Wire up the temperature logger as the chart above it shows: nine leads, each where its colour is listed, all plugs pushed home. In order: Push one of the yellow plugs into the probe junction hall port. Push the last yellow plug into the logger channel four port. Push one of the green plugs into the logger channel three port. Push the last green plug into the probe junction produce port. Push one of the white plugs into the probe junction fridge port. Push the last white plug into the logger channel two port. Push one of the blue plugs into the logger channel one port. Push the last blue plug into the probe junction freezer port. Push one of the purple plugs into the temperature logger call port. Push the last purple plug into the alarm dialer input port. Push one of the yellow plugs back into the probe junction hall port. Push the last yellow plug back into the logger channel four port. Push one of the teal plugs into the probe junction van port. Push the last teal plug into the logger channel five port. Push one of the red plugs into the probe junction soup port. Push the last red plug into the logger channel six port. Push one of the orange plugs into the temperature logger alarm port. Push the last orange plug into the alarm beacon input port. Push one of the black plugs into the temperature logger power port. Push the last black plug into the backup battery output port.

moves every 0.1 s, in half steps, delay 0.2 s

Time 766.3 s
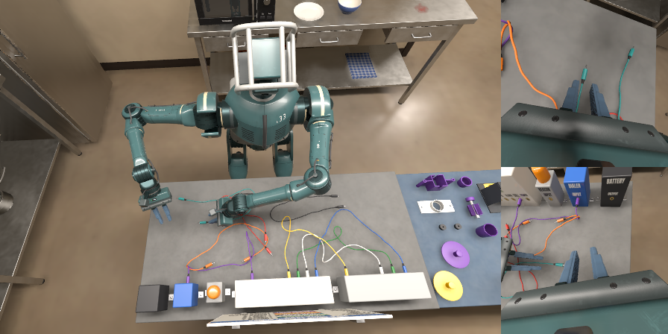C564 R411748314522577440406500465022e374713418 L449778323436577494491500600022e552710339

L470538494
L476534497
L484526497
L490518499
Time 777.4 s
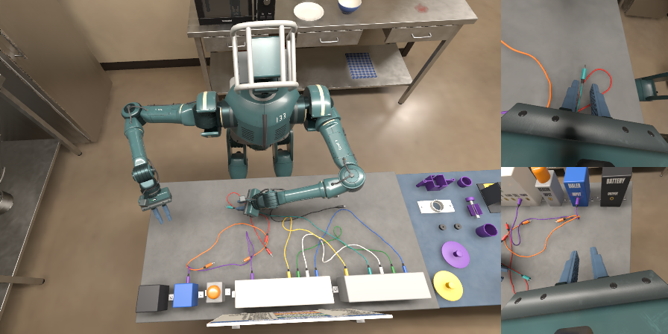C564 R411748314522577440406500465022e374712418 L481777339437577514523500597022e586708341

hold
L500500496
hold
hold
hold
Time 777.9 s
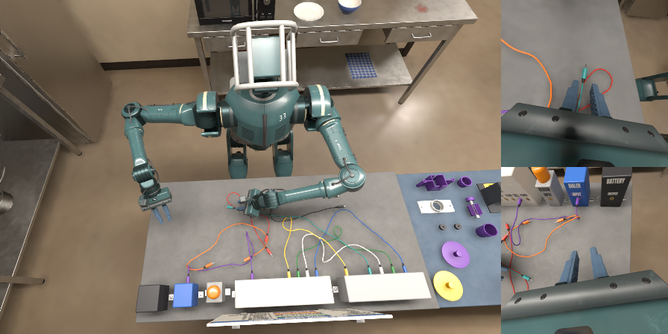C564 R411748314522577440406500465022e374712418 L481777338437577514522500597022e586708341

L482506505500500500493
L465514508500498500500
L455526511
L457534510500498500500
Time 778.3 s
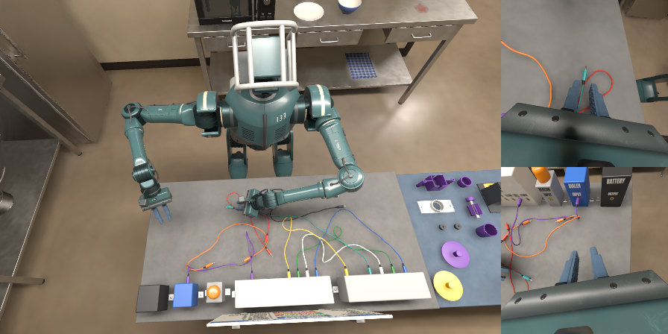C564 R411748314522577440406500465022e374712418 L478779339437577514522500598015e582709340

L470540506
L484538503
L492532502
L496522500
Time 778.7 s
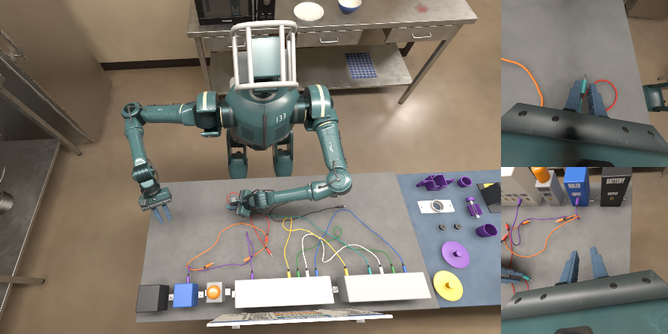C564 R411748314522577440406500465022e374712418 L471785341437577514521500598015e575712339

hold
hold
hold
L500504500500500500484
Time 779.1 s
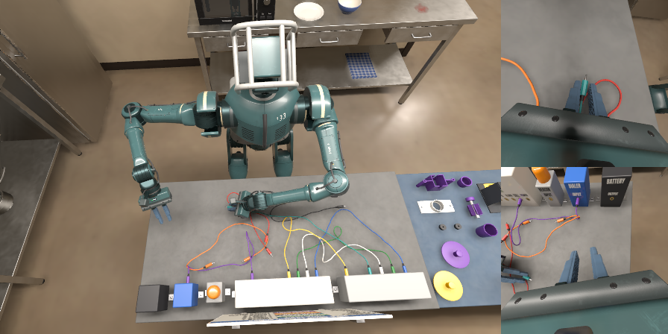C564 R411748314522577440406500465022e374712418 L471789341437576514521500598016e574715340

hold
hold
hold
hold
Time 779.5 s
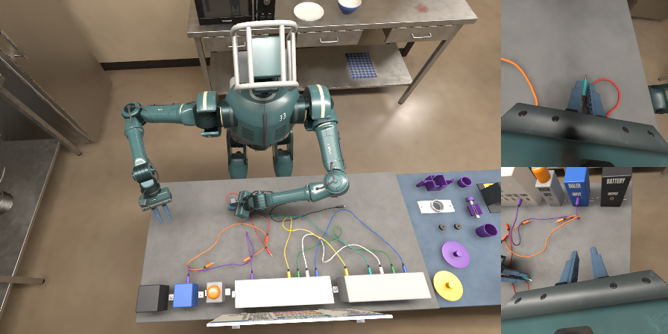C564 R411748314522577440406500465022e374712418 L470789341437576514521500598010e574716340

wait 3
L509480490500486500500e502460494
L517454481500472500500e510426493
Re500502500 L532440464502458500500e540440500
Re500494500 L549442449502448500500e563472512
L564452432502438502500
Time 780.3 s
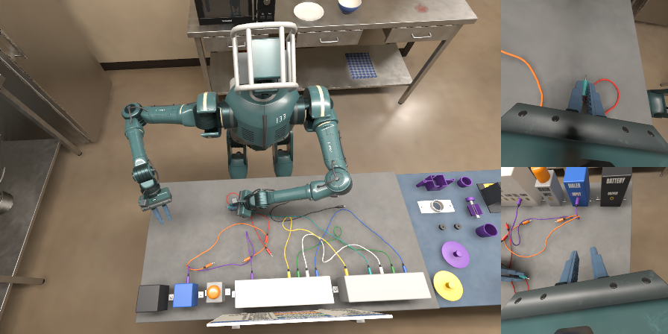C564 R411748314522577440406500465022e374714418 L473783338435576505508500600010e577706339

L571466420500434504500
L573476414500432504500
L575484412500432502500e555532523
L575490412500434502500e537526518
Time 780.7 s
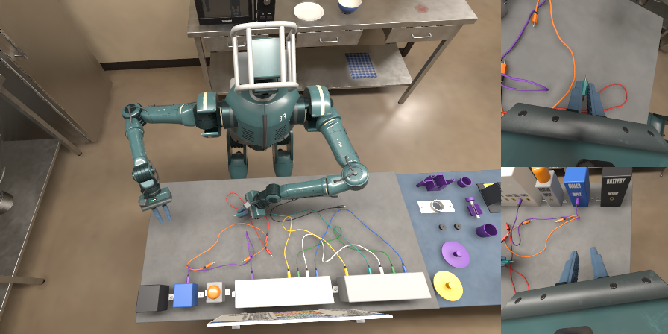C564 R411748314522577440406500465022e374713418 L486773323438575476464500593010e593709344

L575496412498434502500e523524513
L575502412498432502500e512524509
L575504410498432502500e500512502
L573510410498432500500e486510495
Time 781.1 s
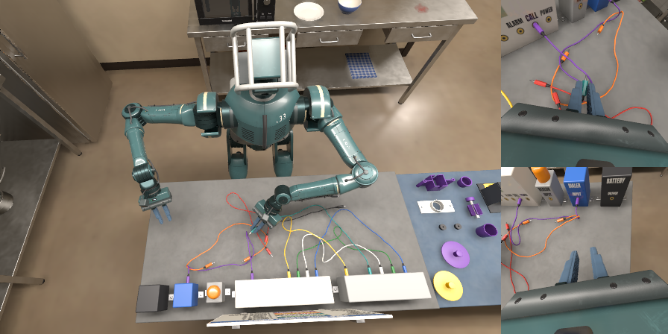C564 R411748314522577440406500465022e374713418 L502772305455573449425500566010e599714347

L571514408498432500500e480514493
L563518412498438500500e469522490
L555524417498446500500e463520488
L538524432498458500500
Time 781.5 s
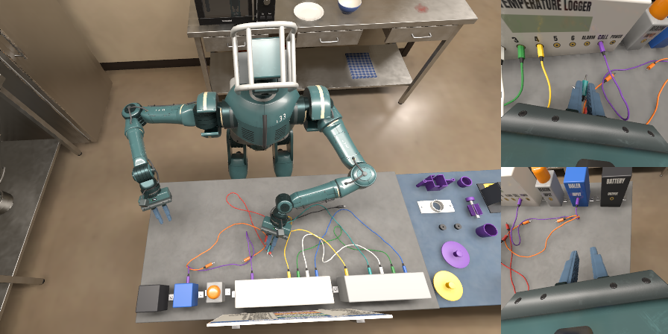C564 R411748314522577440406500465022e374713418 L518773286484572432403500522010e595717345

L521522451500472500500
L507514474500486500500
hold
hold
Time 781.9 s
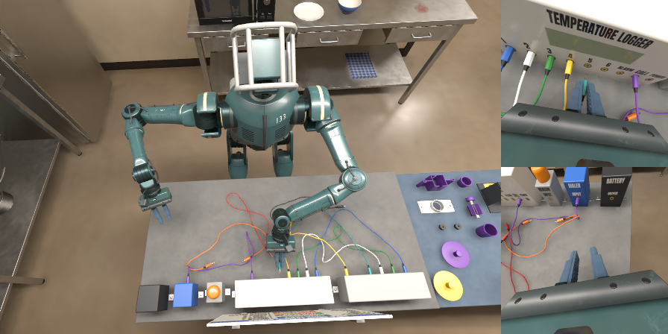C564 R411748314522577440406500465022e374713418 L525778273503571430400500495010e589720344

hold
hold
hold
L498500502
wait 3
L496500492
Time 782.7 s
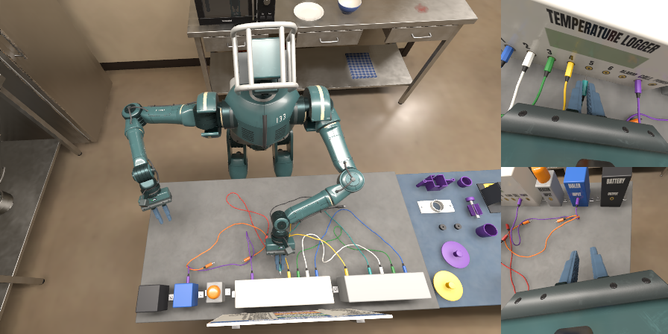C564 R411748314522577440406500465022e374713418 L525778273504571430400500495010e588720343

L495500484
L497500484
L499500486
L501500486
L501500486
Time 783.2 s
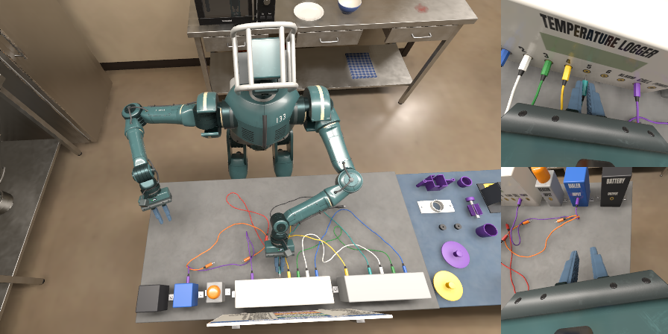C564 R411748314522577440406500465022e374713418 L524778270504571430400500495010e586720343

L501500484
L501500482
L501496476
L502494474
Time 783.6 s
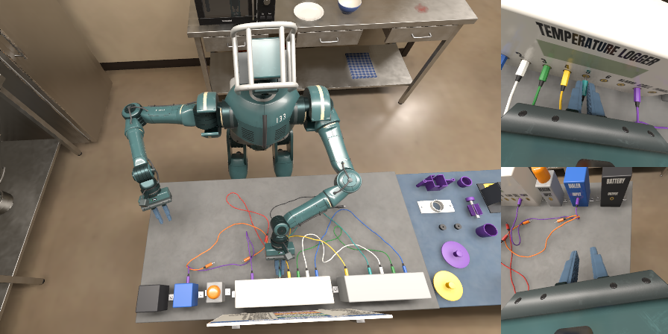C564 R411748314522577440406500465022e374713418 L524778268504572430400500494010e585720343

L502494474
L501494480
L500496494
L500500502
